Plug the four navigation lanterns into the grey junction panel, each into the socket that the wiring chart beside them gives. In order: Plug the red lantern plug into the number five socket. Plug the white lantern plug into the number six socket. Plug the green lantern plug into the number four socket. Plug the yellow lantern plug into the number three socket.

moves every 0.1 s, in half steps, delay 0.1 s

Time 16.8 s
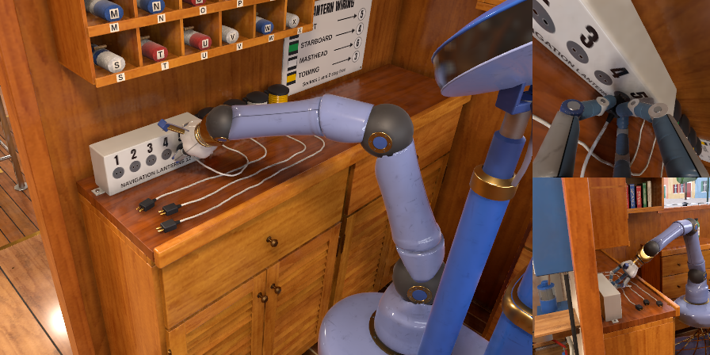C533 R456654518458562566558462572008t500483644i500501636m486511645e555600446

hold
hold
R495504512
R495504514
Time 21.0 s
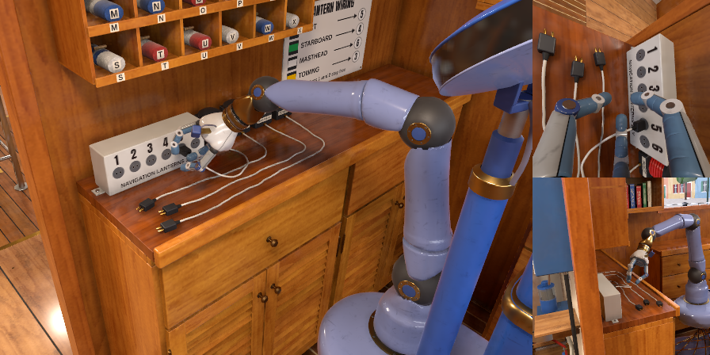C533 R459647490429570506473465590033t500475646i521512646m479513646e571596445

R496504468500462496500
R496508468500462496500i501501500
R494516472500462494500
R494522474500462494500
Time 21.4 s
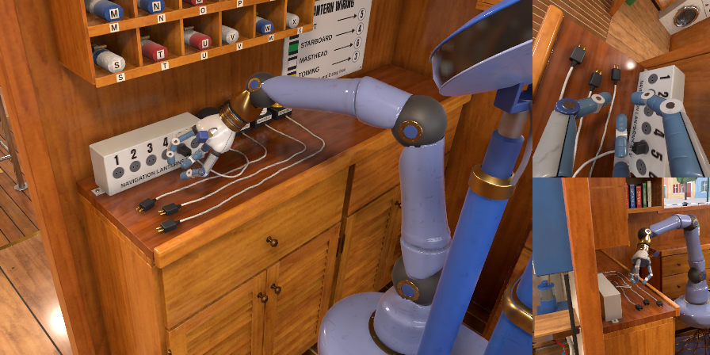C533 R458648483432573488449465579033t500475646i521512646m479513646e568597449

R493528480500464496500
R495532486502464496500
R495534492502464496500
R492534495502464496500
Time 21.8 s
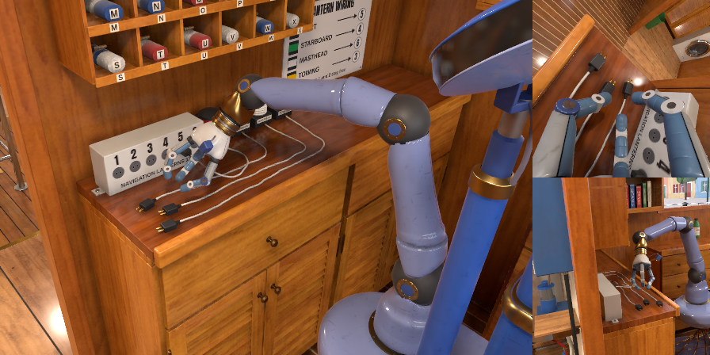C533 R457654479440575472429467562034t500475646i522513646m479513646e561600455

R494532498502472498500
R496526498500480498500
R498514498500490498500
R498506500
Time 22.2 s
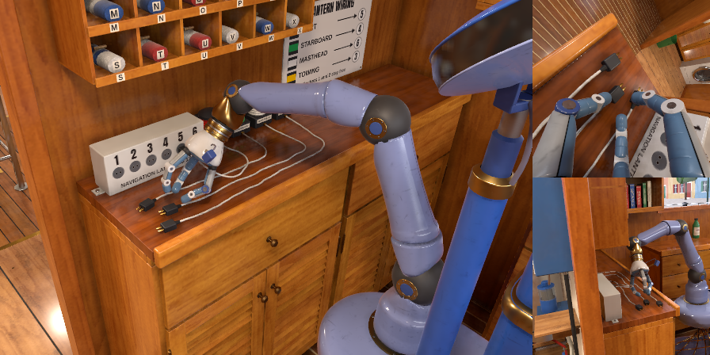C533 R456660478448577462418468547034t500475646i522513646m479513646e557603460

hold
hold
R494506494500498500500
R489514487
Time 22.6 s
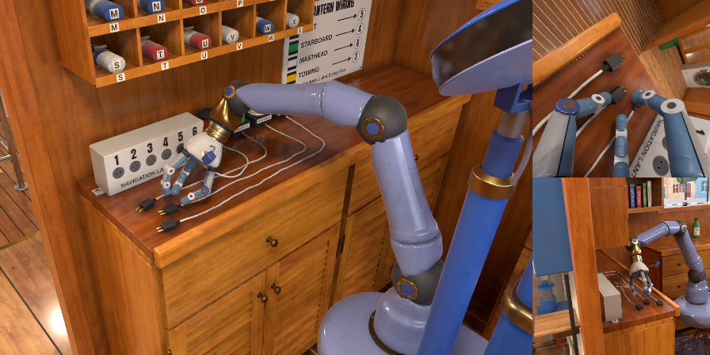C533 R456661478449577462418468547034t500475646i522513646m479513646e556603460

R487524487500496500500
R489528489
R492526493
R496516496
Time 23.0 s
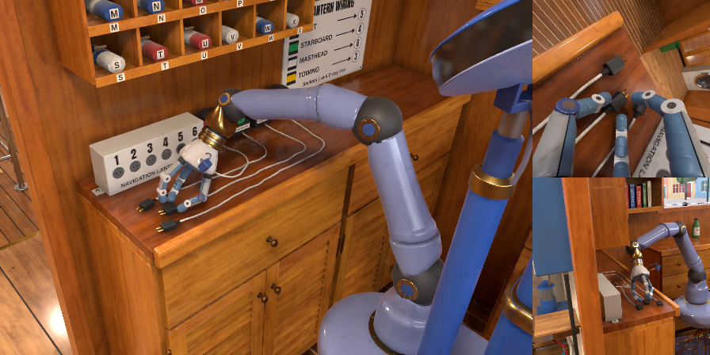C533 R453666475450577461416468545034t500475646i522513646m479513646e554604461

R500508500
Rt500498501
Rt500500501i498499500m501498500
Rt500502501i496498500m503497500
Rt500502501
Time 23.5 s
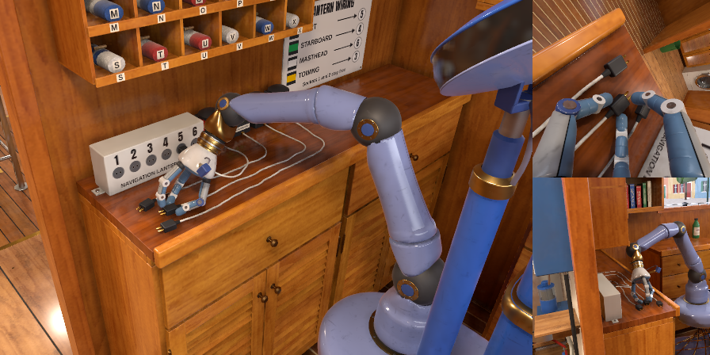C533 R453667475450577460416468545029t500479646i520512646m480512646e554604461

Rt500503501i496498500m503498500
Rt500498501i496498500m499500500
Rt500503499i495497498m505496498
Rt500508496i489493493m512492493
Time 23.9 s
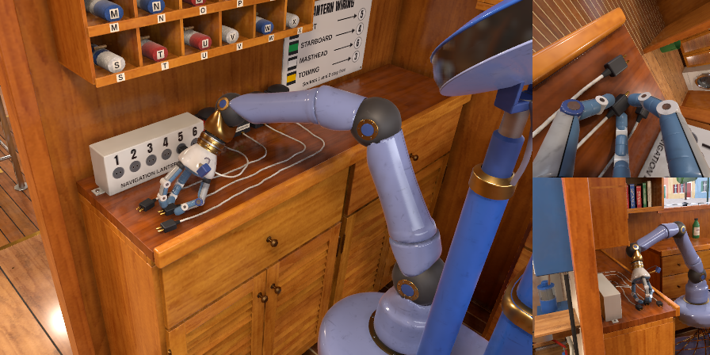C533 R453667475450577460416468545023t500481646i515509646m482511646e554604461

Rt500513494i485491490m518489490
Ri488493493m516489491
R500502500t500512495i493496497m515487491
R500498502
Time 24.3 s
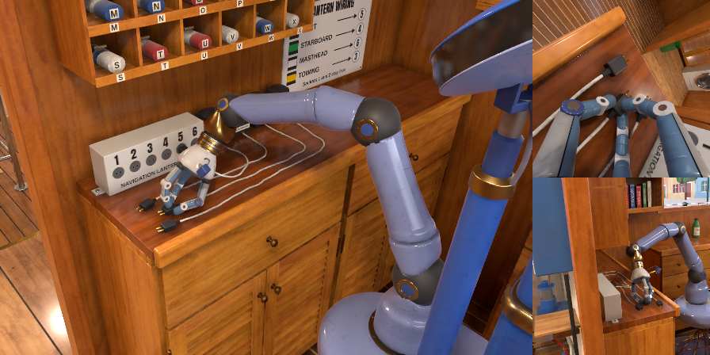C533 R453667475449577460417468545014t500483645i508505641m485512645e554604461

R502482506502502500500m515486491
R503462510500508500500
R505448510500520500500t500508496i501501501m509489494
R505444510500530500500i502502502m509488494
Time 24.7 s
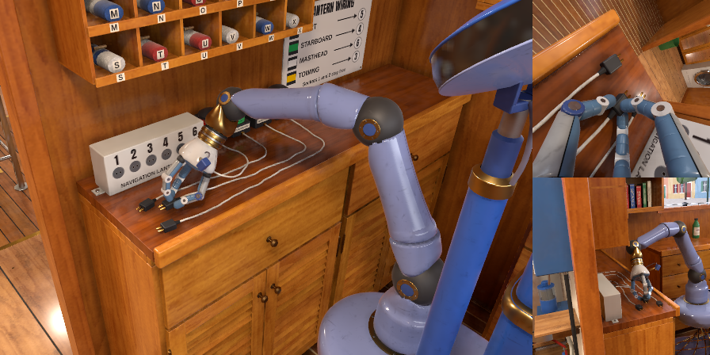C533 R453661477447577464420468550013t500482645i506504641m485511646e556603459

R507444512500536500500
R509448519500538502500i501501501m508488494
R512456527500538502500
R516464535500538500500i499499499m508487494
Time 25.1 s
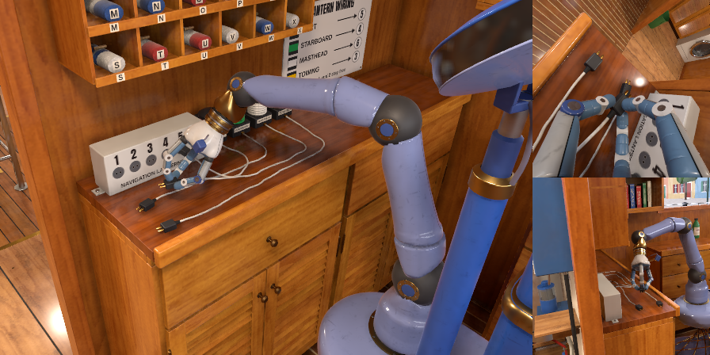C533 R455650481439576479436467570015t500482645i508505642m485511646e563599452

R517476543500540500500
R517486547500540502500t500510496i498498499m510486493
R519494549500538502500t500509496i500499500m508488494
R519498549500538500500i501500501
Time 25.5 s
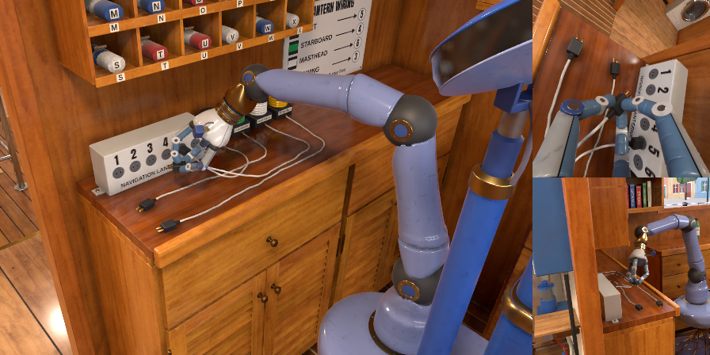C533 R459647491435576497458467585014t500481646i507504642m484510646e567597449

R519500551502538500500
R519500549502538500500t500511495i499499500m510486493
R519500549502538502500t500513494i496498498m512485491
R517498549502538502500t500514493i494497496m513484490
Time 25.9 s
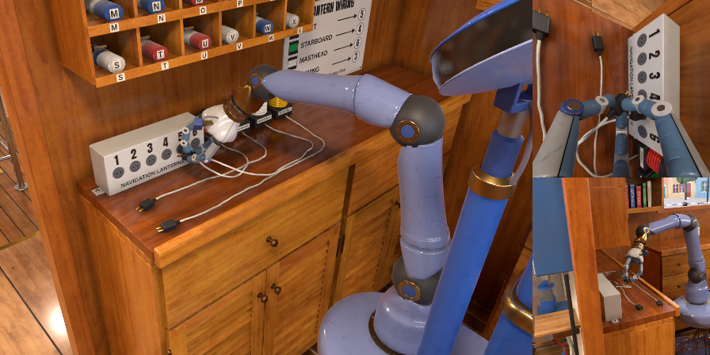C533 R463647502436575515483467593014t500482646i507504642m484510646e569596447

R519500551500538500500i495497497
R519502551500540500500i498498498
R517504549502540500500i499499499
R515508549502538500500
